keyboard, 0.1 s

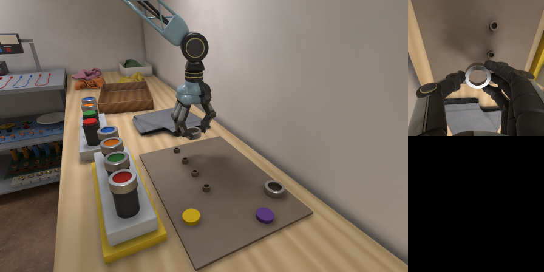R -29 358 739, 0 100 0, -91 0 -42, 51, tips 0 -34 175, 30 26 177, 0 41 178, -30 27 177. Camera 1279, 1 46 89, 100 -2 0

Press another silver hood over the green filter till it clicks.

> a23 r5 w6 x15
